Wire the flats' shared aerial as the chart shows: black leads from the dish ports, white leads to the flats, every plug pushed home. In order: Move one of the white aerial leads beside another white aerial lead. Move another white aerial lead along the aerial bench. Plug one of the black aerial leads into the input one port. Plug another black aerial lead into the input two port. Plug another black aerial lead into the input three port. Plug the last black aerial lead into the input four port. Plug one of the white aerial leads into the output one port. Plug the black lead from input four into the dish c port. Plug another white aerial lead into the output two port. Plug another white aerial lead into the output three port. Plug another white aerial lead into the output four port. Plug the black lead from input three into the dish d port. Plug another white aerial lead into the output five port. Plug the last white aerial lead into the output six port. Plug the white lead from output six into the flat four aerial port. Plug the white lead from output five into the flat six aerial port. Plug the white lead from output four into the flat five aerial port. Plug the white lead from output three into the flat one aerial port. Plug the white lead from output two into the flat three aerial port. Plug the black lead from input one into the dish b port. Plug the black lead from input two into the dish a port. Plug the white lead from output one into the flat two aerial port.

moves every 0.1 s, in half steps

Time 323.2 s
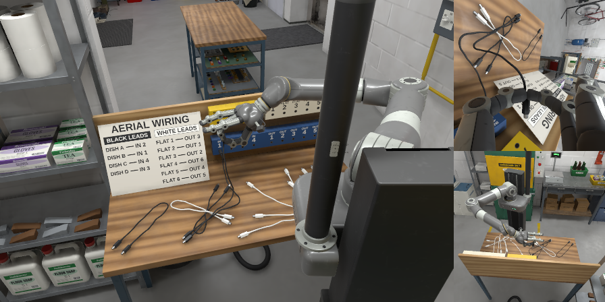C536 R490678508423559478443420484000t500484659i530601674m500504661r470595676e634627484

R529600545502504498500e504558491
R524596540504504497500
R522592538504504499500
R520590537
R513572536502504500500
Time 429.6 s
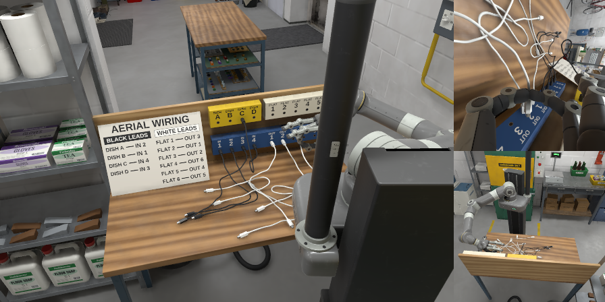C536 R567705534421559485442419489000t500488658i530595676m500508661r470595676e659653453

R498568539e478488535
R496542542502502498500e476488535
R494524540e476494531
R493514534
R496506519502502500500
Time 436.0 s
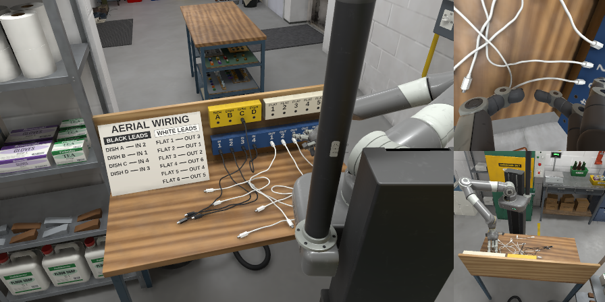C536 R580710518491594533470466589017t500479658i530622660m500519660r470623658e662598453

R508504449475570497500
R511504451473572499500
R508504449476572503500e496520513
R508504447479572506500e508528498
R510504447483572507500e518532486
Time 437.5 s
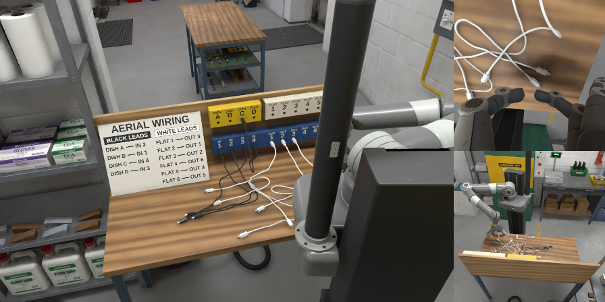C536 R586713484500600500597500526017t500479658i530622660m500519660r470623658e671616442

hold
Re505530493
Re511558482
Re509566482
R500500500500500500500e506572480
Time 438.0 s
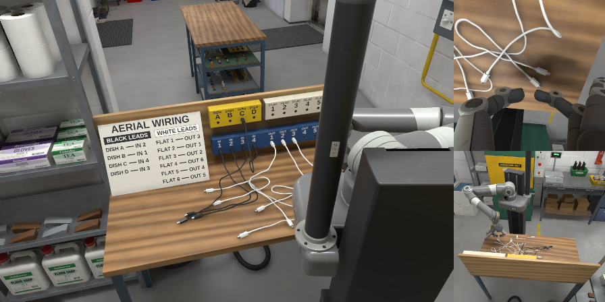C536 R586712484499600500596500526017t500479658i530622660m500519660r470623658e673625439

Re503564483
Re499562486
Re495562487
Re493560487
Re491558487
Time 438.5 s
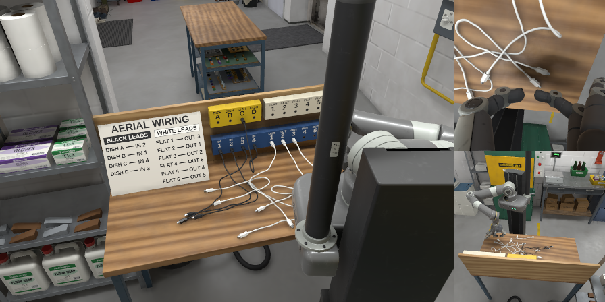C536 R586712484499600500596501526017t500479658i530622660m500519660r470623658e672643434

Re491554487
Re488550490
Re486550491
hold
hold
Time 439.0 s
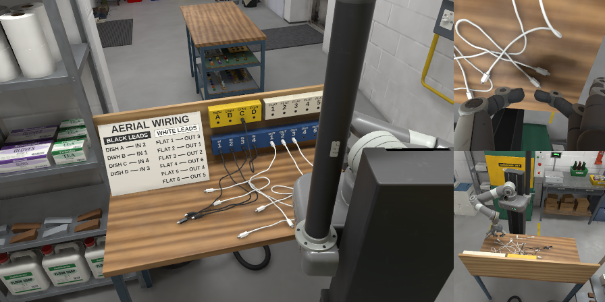C536 R586712484499600500597500526017t500479658i530622660m500519660r470623658e669656431

R500502500t500499500m500501500
R500512500500502500500t500491500m500509500
R500524500500504500500t500488501m500512500e502494500
R500530500500506500500e505484503
R498530500500506500500t500494500e505484505
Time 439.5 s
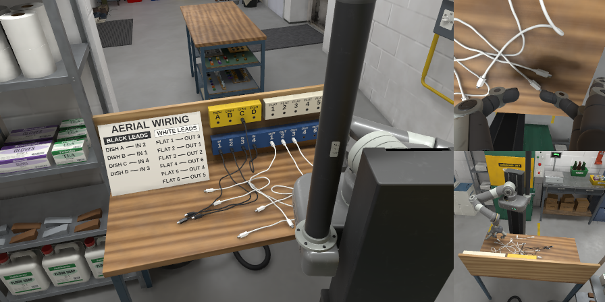C536 R586718484500600500597500523038t500469659i530622660m500530660r470623658e670654432

R498530500500504500500e505486503
R500530502500504500500e505484503
R500530500500506502500e503484504
R500530500e503482505
R500528500500502500500e502482510
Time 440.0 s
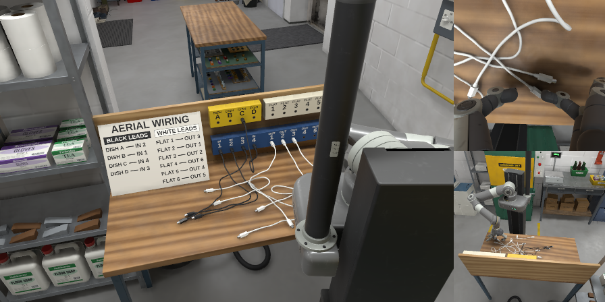C536 R586727485500600500598500519041t500467658i530622660m500531660r470623658e671650434

R500528500500502500500e500484510
R500528500e501494504
R500524500
R500514500
R500504500
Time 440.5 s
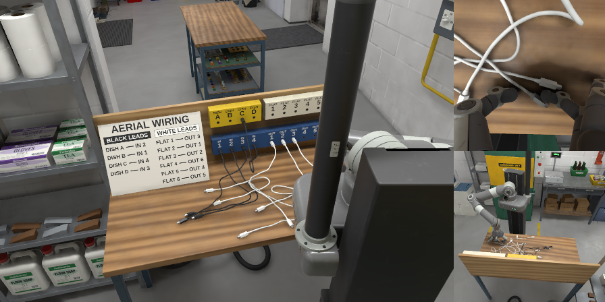C536 R586733485500600500598500518041t500467658i530622660m500531660r470623658e670649435

hold
hold
Rt500506500i500503497m500496500
Rt500507500m500495500
Rm500495500
Rm500495500
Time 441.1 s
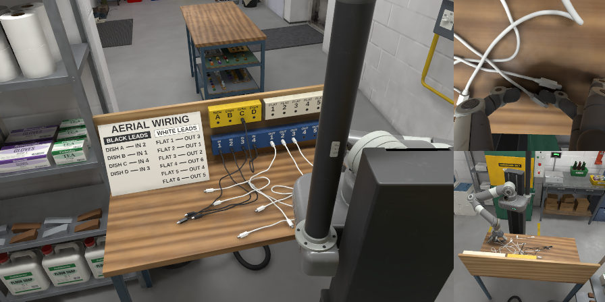C536 R586733485500600500598500518031t500472658i530621660m500527660r470623658e671649435

Rt500502500m500495500
Rt500502500m500495500
Rt500503499m500495500
Rt500504499m500495500
Rm500495500
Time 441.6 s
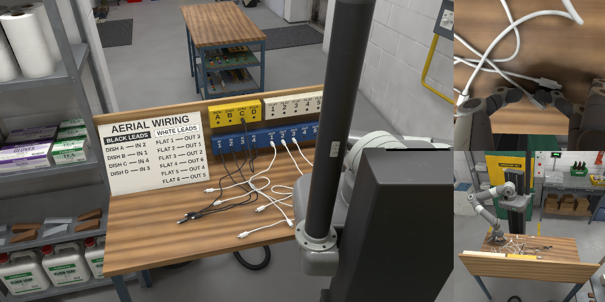C536 R586732485500600500598500518021t500476658i530621660m500520660r470623658e671649435

Rt500504500m500495500
Rt500504500m500495500
Rt500504500m500501500
Rt500504500m500501500
Rt500504500m500502500
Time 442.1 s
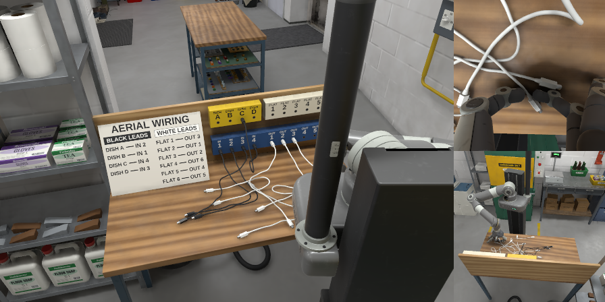C536 R586732485500600500598500518013t500480658i530621660m500517660r470623658e671649435

Rt500505500
hold
Rt500505499
hold
Rt500504500
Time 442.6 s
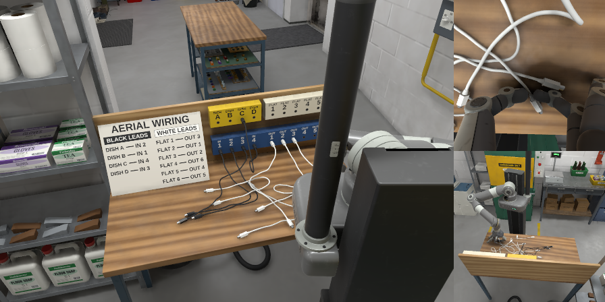C536 R586732485500600500598500518008t500486658i530621660m500517660r470623658e671649435

Rt500504500
hold
Rt500504500
Rt500504500
Rt500504500
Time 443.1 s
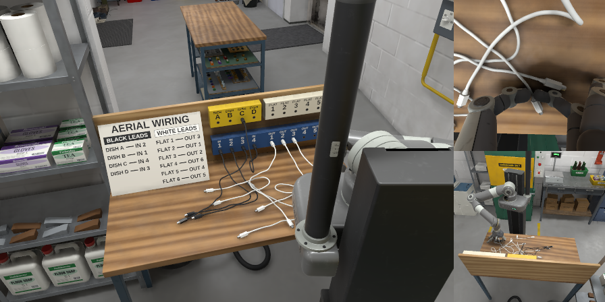C536 R586732485500600500598500518004t500490658i530621660m500518660r470623658e671649435

Rt500504500
Rt500500499m500499499
Rt500502497i500502498m500494497r500499500
Ri500499500r500497502
Rt500502498i500498501r500496503
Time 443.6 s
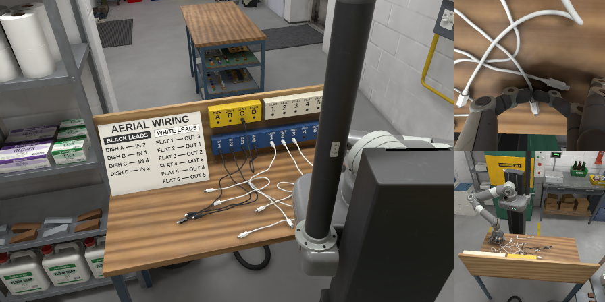C536 R586732485500600500598500518000t500492657i530619662m500516659r470620662e671649435

R500492500i500499501r500499501
R498482500t500502499i500499500m500495498r500499500
R498470500i500501499r500501499
R500462500t500503498i500499500m500494497r500500499
R502462500i500494504m500493497r500501499
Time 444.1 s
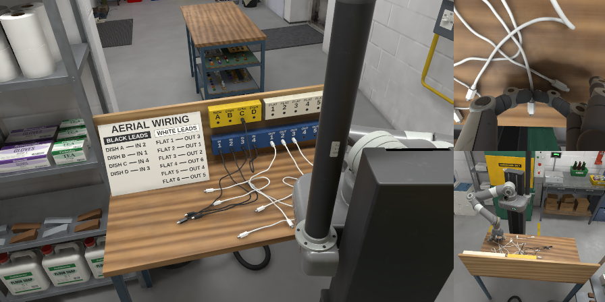C536 R586726485500600500598500518000t500492657i530616664m500515659r470613667e671645436

R502470500t500504498i500493505
R500484500t500502499i500492505m500496498r500502498
Ri500496503m500497499r500504497
Ri500499500r500505496
R500500500i500501499r500507495
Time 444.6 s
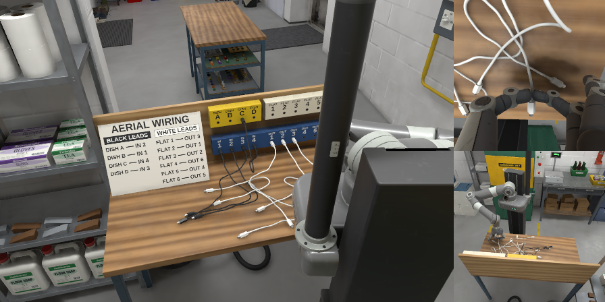C536 R586722485500600500598500518000t500492657i530608669m500515659r470610669e672643436

Ri500502499m500496498
R500502500i500501500m500495498r500504497
R498516500501500496500t500503498i500497502m500494497r500501499e494510509
R498532500502500491500t500504498r500498501
R498534500502500489500t500502499i500498501m500497498e488492533
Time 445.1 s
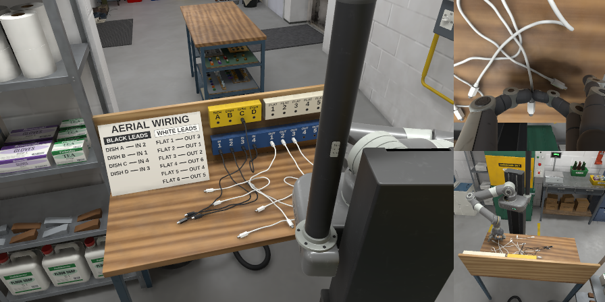C536 R586725485502600500598498518000t500492657i530608670m500515659r470614666e671644438

R500530500i500501499r500498501e490478531
R500524500501500496500i500503498r500498501
R500518498i500503498m500496498r500497502
R500510498t500503499i500501499m500495498r500497502
R500504500t500503498i500498501m500494497r500495503
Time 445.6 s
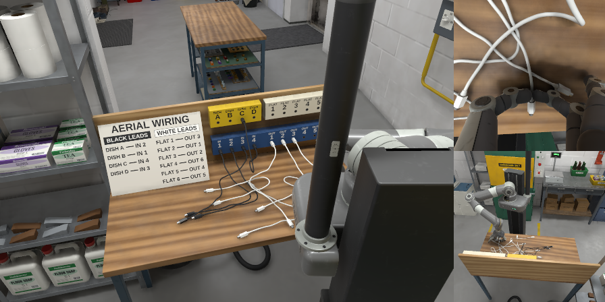C536 R586732485507600501598493518000t500492657i530609669m500515659r470610668e669642443

Rt500504498i500495503m500493497r500495503
Rt500503498i500495503m500494497r500494503
Rt500502499i500497502m500496499r500497502
Rt500498499i500503498m500498499r500503498
Rt500491500i500512492m500502500r500509494
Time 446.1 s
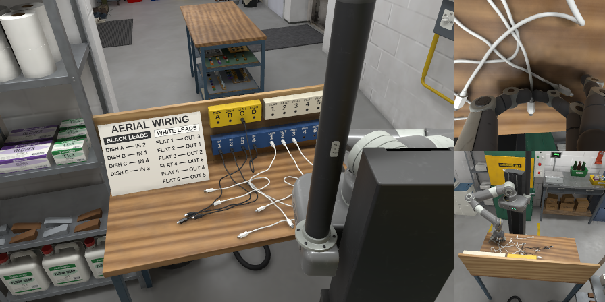C536 R586732485507600501598493518000t500492658i530605671m500515660r470606671e669642443

Rt500487500i500516489m500504500r500518487
Rt500488501i500514490m500505501r500517488
Ri500510492m500503501r500511492
Rt500497500
Rt500499500
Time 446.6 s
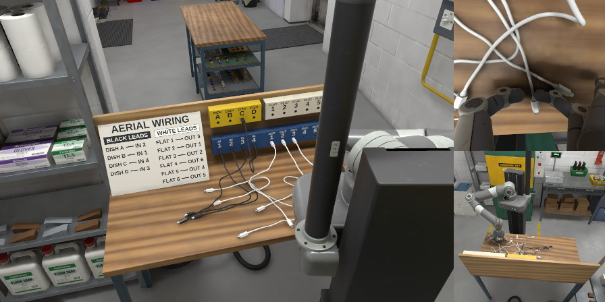C536 R586732485507600501598493518016t500479658i530623658m500519660r470624658e669642443

Rr500501499
hold
R500496500
R500476500500500502500
R500452500499500506500
R502432500497500507500
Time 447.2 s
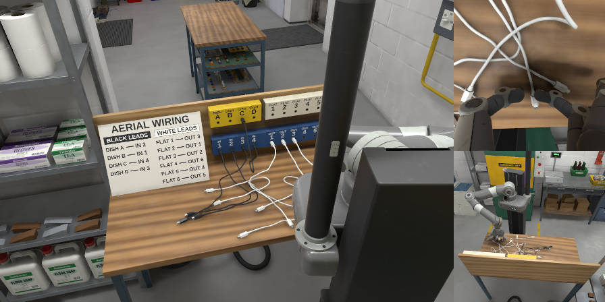C536 R586727485505600501598495518017t500479658i530624657m500519660r470625657e670640441

R502424500497500507500e515474481
R500438500499500506500e511484482
R500456500499500504500
R500478500
R500494502
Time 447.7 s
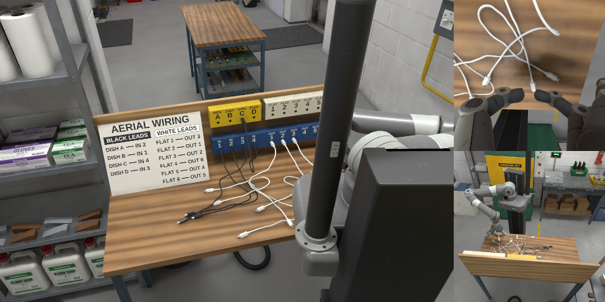C536 R586712485500600501598500518017t500479658i530624657m500519660r470625657e673634438

hold
hold
R502522500t500499500m500501500
R506546499500502502500
R508560498
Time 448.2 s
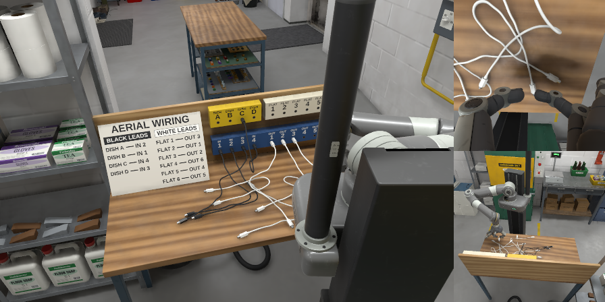C536 R587717485500600500598500518018t500478658i530624657m500519660r470625657e673636437

R508560498500502500500
R504552499e496532493
R502540500
R502532500
R500526500
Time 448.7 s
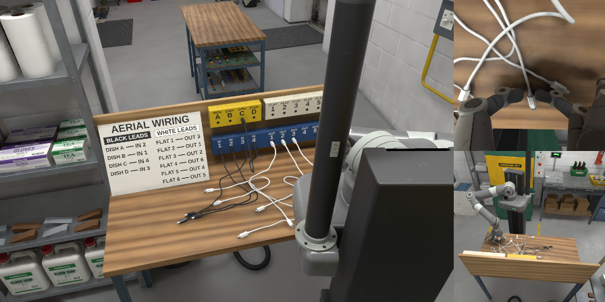C536 R588731484499600500599501517018t500478658i530624657m500520660r470625657e672644435

R500516500
hold
hold
hold
R498496500t500505500m500495500
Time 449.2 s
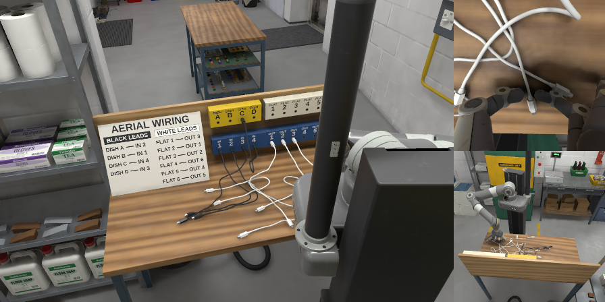C536 R588733484500600500599500517018t500478658i530624657m500520660r470625657e672645435

R498494500
R500496500t500505500m500495500
Rt500504500m500494500
Rt500503500m500495500
Rt500503500m500495500
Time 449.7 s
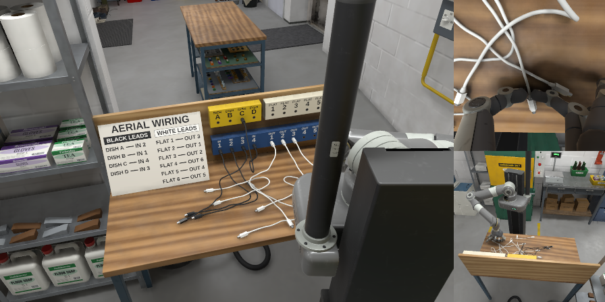C536 R588732484500600500599500517005t500484658i530624657m500512661r470625657e672644435

Rt500504500m500494500
Rt500504500
Rt500504500m500494500
Rt500505499m500500499
Rt500506499
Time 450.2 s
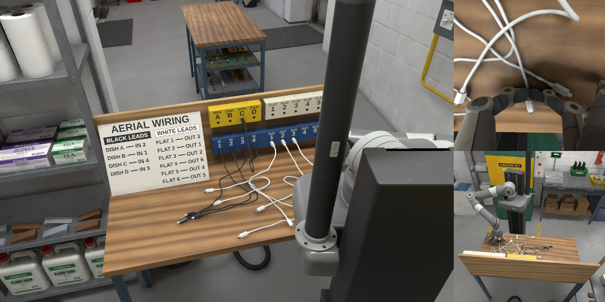C536 R588732484500600500599500517000t500487659i530624657m500508662r470625657e672644435

Rt500503497i500499501m500493496r500499501
Rt500503497i500496503m500491496r500497503
Ri500495505r500496503
R500492500i500494505r500496503
R500482500
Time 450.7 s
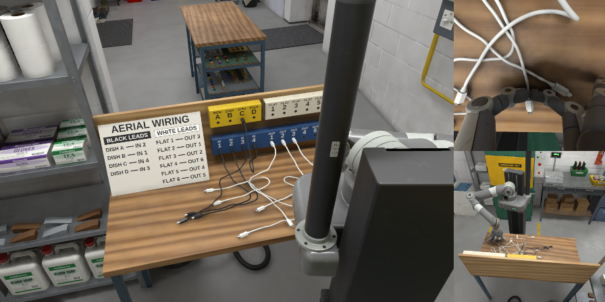C536 R588731484500600500599500517000t500487659i530621660m500508661r470621660e672644435

R500470498i500499501r500496503
R500460500i500503497m500491495r500495504
R500462500t500505497i500504496r500494504
R500470500i500501499m500490494r500495504
R500484500t500506496i500495503m500489494r500496503
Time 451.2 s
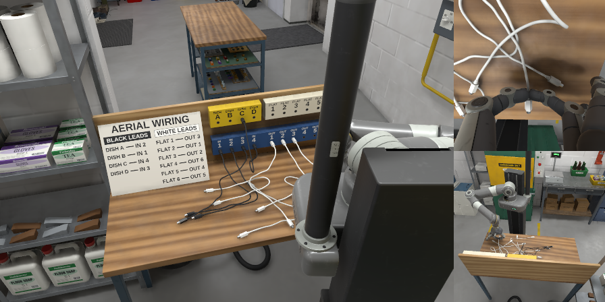C536 R588723484500600500599500517000t500487659i530618663m500508661r470615664e673638435

Ri500493505m500489493r500497502
R500500500t500507496m500488493r500497502
Rt500507495i500496503m500487492r500497502
R500496500t500508495i500496502r500497502e498504500
R499474504502490498500i500497502m500486492r500497502e500484508
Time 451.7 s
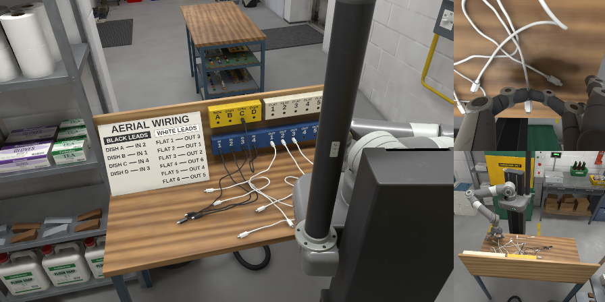C536 R588721484500600500599500517000t500487659i530610668m500508661r470610668e673638435

R500448508501478494500t500509495i500497502m500485491r500497502e498456523
R499420516502462489500t500509494i500497502m500485490r500497502e493422538
R497398525506450487500t500510494m500484490r500497502
R496392542511440484500i500497502m500483489r500497502
R495396556514432479500t500511493i500497502r500497502e471386538
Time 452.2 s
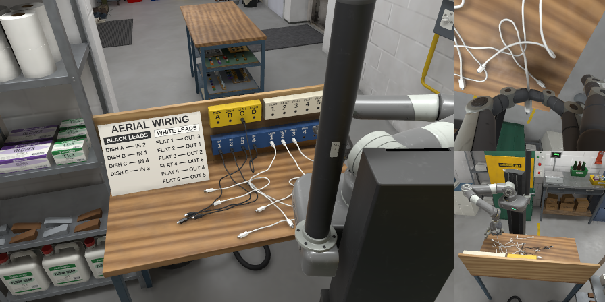C536 R588698491509599508584488553000t500487659i530606671m500507661r470606671e670615444

R495402566516428478500i500497502m500482488r500497502e476398521
R496406570521428482500i500497502m500481487r500497502e483412497
R497408568526430485500t500512492i500497502r500497501e497430472
R498408564526430489500i500497502m500480486e511452451
R498406551526430495500t500513492m500479486r500497501e526478427
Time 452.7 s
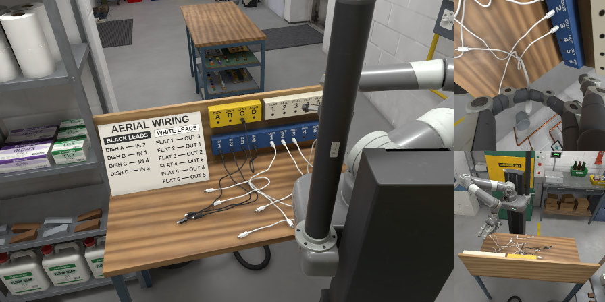C536 R587672510511593536527462588000t500487659i530602673m500507661r470601673e667593442

R499402537526430499500t500513491m500479485r500497502e539502409
R500396508525428501500t500514491i500499500m500478485r500496502e546524393
R499392484523428504500i500499500m500477484r500496502e538512374
R496398470520434506500i500498501e525492369
R495408464514440509500i500496502r500498501e512494387
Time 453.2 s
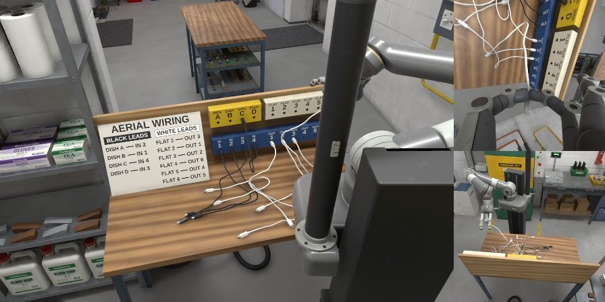C536 R585643511480582553469443576000t500487659i530599674m500507661r470597675e675592412

R497410466512442510500r500498501e515528420
R497410466511442512500e518560460
R497410464509442515500e516568491
R495406464507440515500i500498500e515560513
R494400460507434515500e508548541
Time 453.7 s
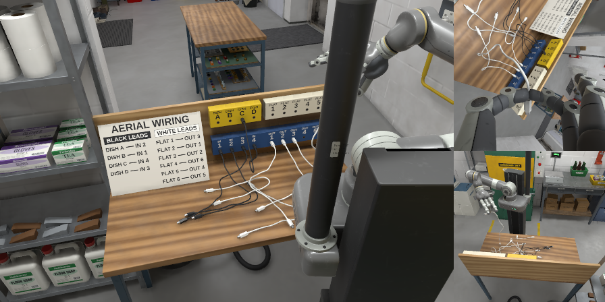C536 R583617500445573540440432542000t500487659i530595676m500507661r470595676e679603402

R494392458505430517500e500526563
R493388456502426520500e494510581
R491408447500430518500t500515490e491506577
R491442433497438517500e492514561
R493470442496456511500e494516542
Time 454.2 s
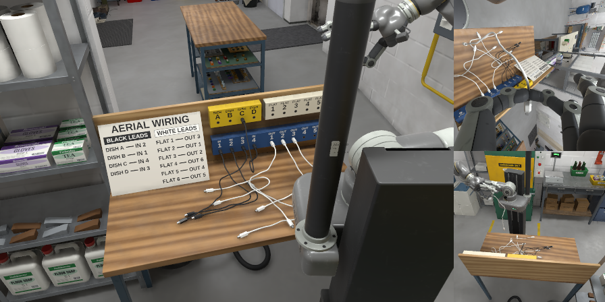C536 R580591485421562499438421497000t500487659i530594676m500507661r470595676e678607419

R499490474e498510519
Re499504506
R500502500
R500502500498498500500
hold
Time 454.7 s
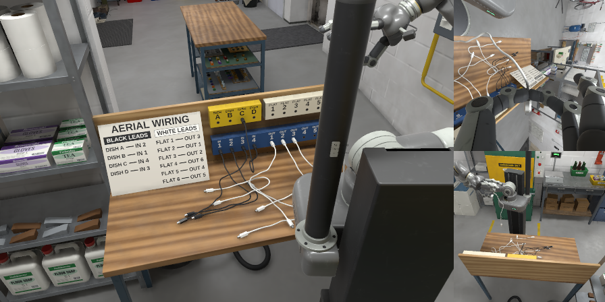C536 R580590481421560491440420493000t500487659i530594676m500507661r470595676e678608422

R500500500
hold
hold
hold
hold
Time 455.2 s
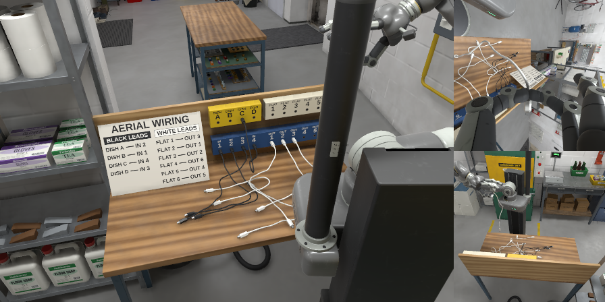C536 R580590481421560491440420493000t500487659i530594676m500507661r470595676e678608422

hold
hold
hold
hold
hold
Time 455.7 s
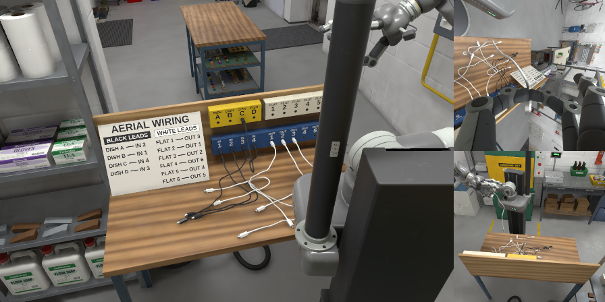C536 R580590481421560491440420493000t500487659i530594676m500507661r470595676e678608422

hold
hold
R499548494
R498596492
R500610508
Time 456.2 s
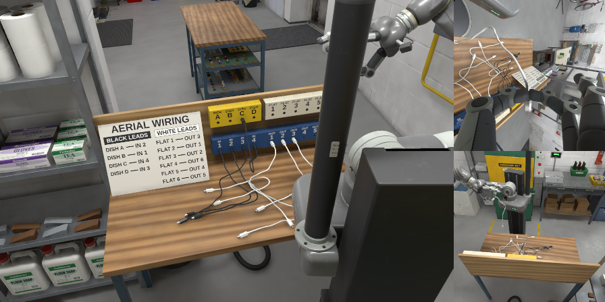C536 R580600480421560491440420493000t500487659i530594676m500507661r470595676e679615419

R500608529
R499606545
R501604555e495552517
R503602565e491548528
R501602577e490538533
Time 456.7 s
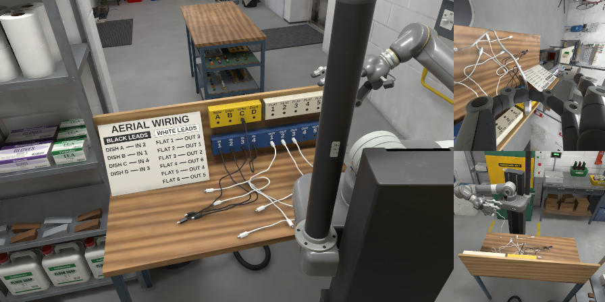C536 R580630493420559490441419493000t500487659i530594676m500507661r470595676e678630421

R498602582e487528539
R498602582e484528544
R501604579e483530540
R501608575e481534538
R500610569e479538537
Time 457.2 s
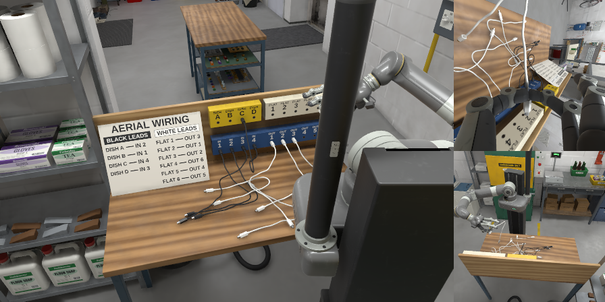C536 R580660515420559490441419493000t500487659i530594676m500507661r470595676e673640434

R501612565e476540535
R500610561e476538531
R501606555e474536532
R502602549e475534527
R500598543502504500500e474536525
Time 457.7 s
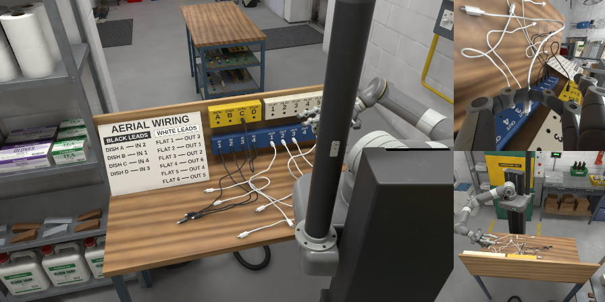C536 R580690531420559490441420493000t500487659i530594676m500507661r470595676e666650444

R500594541
R500588539e478510531
R496568540e479492537
R494542542e480480541
R494524540
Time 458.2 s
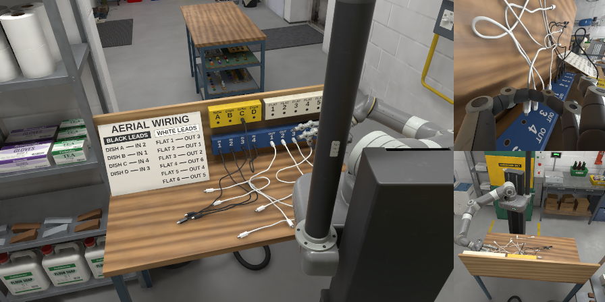C536 R580711542420559491441419494000t500487659i530594676m500507661r470595676e659652454

R495514536
R496506519502502498500
hold
hold
hold
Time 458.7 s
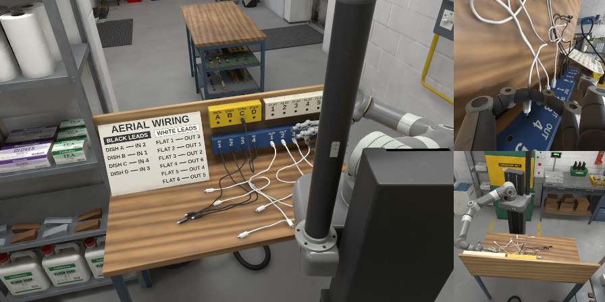C536 R579713547420560492440420494000t500487659i530594676m500507661r470595676e656652459

R500502508502486500500
R501502514504476501500
R497502515504484501500
R496500511502494500500
R498498509
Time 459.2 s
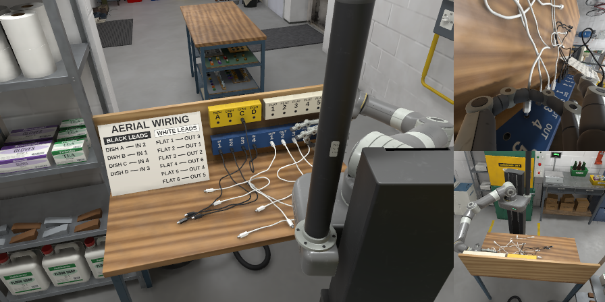C536 R579713550421560484442420485000t500487659i530594676m500507661r470595676e650649466

R496500513500502500500
R498498513502508502500
R505496515506514501500
R508494519508514500500t500513491i500501500m500480486
R504496522506510501500t500511493i500503499m500483489r500502499
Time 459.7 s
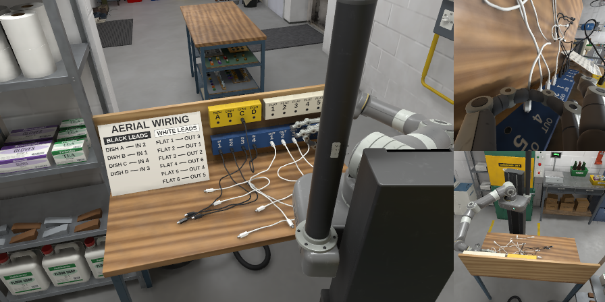C536 R579713552420560492441420486000t500487659i530594676m500507661r470595676e652650464

R500498522502506502500t500510494i500506498m500484490r500505497e499492504
R500498520t500511493i500506497m500483489r500506497e496486509
R500498522
Rt500512492m500481487r500503499
hold
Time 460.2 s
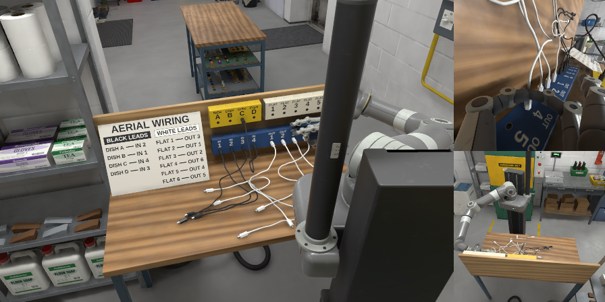C536 R579713553420559493442420487000t500487659i530601673m500507662r470601673e652649464

R500498518
R499500515t500513491i500499501m500479485r500498501
R500500510
R500500508t500514491i500497502m500478485r500497501
R501500506t500515490i500496502m500477484r500497501
